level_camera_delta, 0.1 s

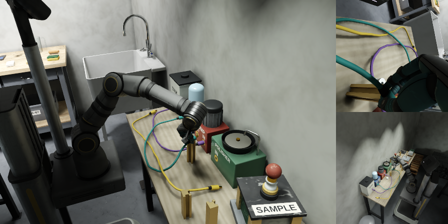R 54 621 845, 32 93 17, -62 7 78, 12, tips 11 27 104, 18 50 106, 4 53 105. Base. Camera 766, -2 50 87, 100 5 0

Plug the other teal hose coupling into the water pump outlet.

R481493559497506498488t503517494i499489496m500495498 B500500500
